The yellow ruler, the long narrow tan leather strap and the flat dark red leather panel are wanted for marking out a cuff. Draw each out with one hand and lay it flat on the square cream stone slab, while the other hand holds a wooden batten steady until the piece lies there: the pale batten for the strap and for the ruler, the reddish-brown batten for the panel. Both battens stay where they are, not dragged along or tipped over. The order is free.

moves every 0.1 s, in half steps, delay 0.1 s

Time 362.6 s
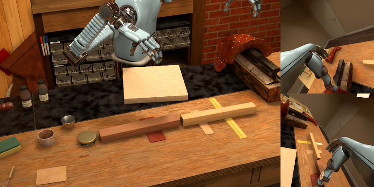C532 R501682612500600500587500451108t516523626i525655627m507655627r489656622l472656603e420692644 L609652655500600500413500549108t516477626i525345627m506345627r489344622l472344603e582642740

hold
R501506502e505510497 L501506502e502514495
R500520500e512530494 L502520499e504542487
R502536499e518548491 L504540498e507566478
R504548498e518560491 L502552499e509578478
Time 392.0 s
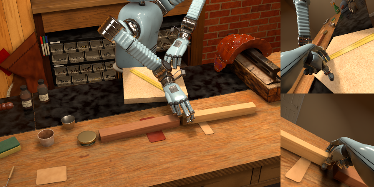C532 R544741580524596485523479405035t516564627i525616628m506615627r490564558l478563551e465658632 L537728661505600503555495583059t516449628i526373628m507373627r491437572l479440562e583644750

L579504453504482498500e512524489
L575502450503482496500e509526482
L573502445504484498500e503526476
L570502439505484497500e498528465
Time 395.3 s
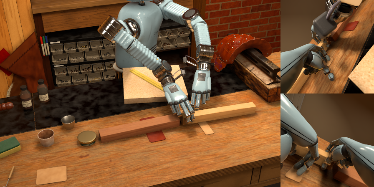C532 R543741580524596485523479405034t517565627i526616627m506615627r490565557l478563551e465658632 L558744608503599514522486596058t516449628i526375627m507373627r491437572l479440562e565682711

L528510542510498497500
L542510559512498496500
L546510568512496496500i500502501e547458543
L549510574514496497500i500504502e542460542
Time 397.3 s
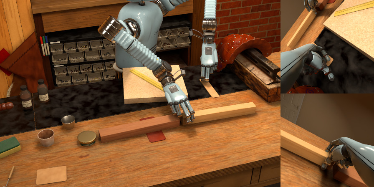C532 R544741580524596485524479405034t517564627i526616627m506615627r490565557l478563551e466658632 L575741681505587549507451587058t516449628i525375628m507373627r491437572l479440562e585643756

L460508579513498500500i501496500e484466526
L460508579513498500500e482468523
L460508579512498501500i501496500e481470523
L459506577512498501500i501496500e479472524
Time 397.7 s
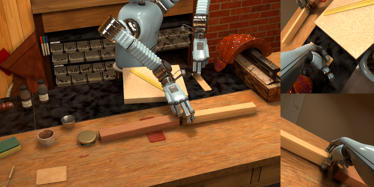C532 R544741580524596485524479405034t517564627i526616627m506615627r490565557l478563551e466658632 L566741696504585553505447585059t516449628i525373627m507373627r491437572l479440562e580635763

L461500569e481474523
L478476545e487480531
L493452517505502502500
L503456496501510502500i500502500
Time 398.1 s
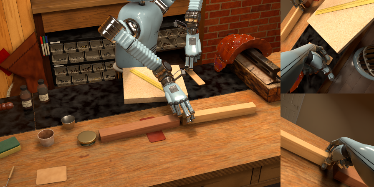C532 R544741580524596485524479405034t517564627i526616627m506615627r490565557l478563551e466658632 L560737708504583556505444583061t516449628i526370628m507372628r491437572l479440562e577630770

L508474485496520502500m500501499
L511490478492528502500i499503500
L511498474490534503500
L514500475488536504500
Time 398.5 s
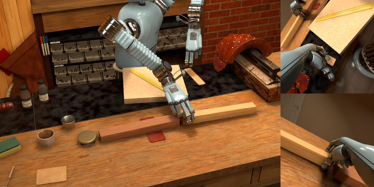C532 R544741580524596485524479405034t517564627i526616627m506615627r490565557l478563551e465658632 L562732705511585552517447583060t516449628i526372628m507373627r491437572l479440562e581633773

L514500475488536504500
L514500475489534505500e530540502
L514498475489534505500e529542499
L516496474489534505500e530546498
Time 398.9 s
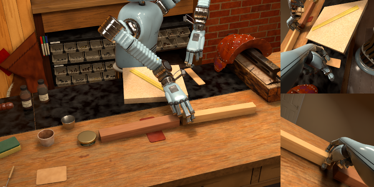C532 R544741580524596485524479405034t517564627i526616627m506615627r490565557l478563551e465658632 L566732697522589539543455578059t516449628i525373628m507373627r491437572l479440562e590645774

L515496477490534507500e529546494
L512504480492530506500e522540491
L511512486494522505500
L505510493
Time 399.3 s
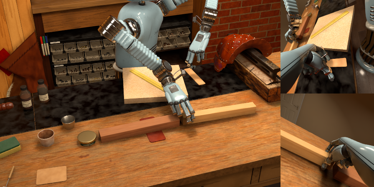C532 R544741580524596485524479405034t517564627i526616627m506615627r490565557l478563551e466658632 L569733692525593527563463568059t516449628i525373628m507373627r491437572l479440562e595654772

L501502497498502501500
hold
hold
L503514501
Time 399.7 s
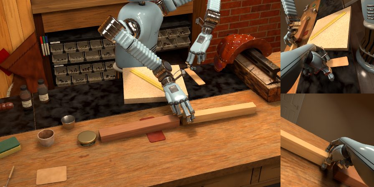C532 R544741580524596485524479405034t517564627i526616627m506615627r490565557l478563551e466658632 L569733691525593526565464567059t516449628i525373628m507373627r491437572l479440562e596655772

L506526499
L504530498
L500530500
L500530500
